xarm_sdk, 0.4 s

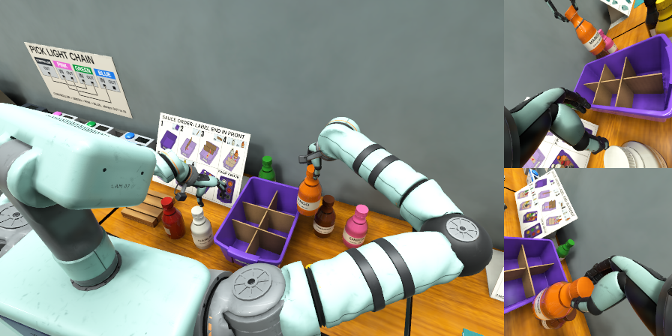R 492 -260 317, 1 0 -100, 92 39 1, 29, tips 14 16 105, 18 58 106, 4 56 106. L 410 33 197, 2 -1 -100, -72 69 -2, 58, tips 13 -4 104, 18 -75 105, 4 -75 105. Base. Camera -141 -296 854, 72 25 -65, 30 -95 -3
right.set_servo_cartesian([492.0, -260.4, 317.5, 179.7, 0.3, 112.9])
right.set_gripper_position(301)
right.move_thumb(14.4, 15.8, 104.7)
right.move_index(18.1, 58.1, 105.5)
right.move_middle(3.9, 55.8, 105.6)
left.set_servo_cartesian([409.6, 32.8, 196.6, -178.8, 0.4, -133.6])
left.set_gripper_position(609)
left.move_thumb(13.1, -4.5, 104.2)
left.move_index(17.8, -74.9, 105.3)
left.move_middle(3.9, -74.7, 104.7)
base.move(0.0, 0.0, 0.0)

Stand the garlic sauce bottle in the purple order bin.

right.set_servo_cartesian([527.0, -182.7, 333.9, 179.1, 0.5, 114.7])
right.set_gripper_position(144)
right.move_thumb(16.9, 46.1, 94.6)
right.move_index(16.9, 37.1, 97.7)
right.move_middle(4.2, 44.9, 101.3)
left.set_servo_cartesian([380.9, 75.5, 196.0, -179.9, 0.2, -141.9])
left.set_gripper_position(606)
left.move_thumb(13.1, -4.3, 104.2)
left.move_index(17.6, -74.1, 104.9)
left.move_middle(3.9, -74.8, 104.7)
base.move(0.0, 0.2, 0.0)
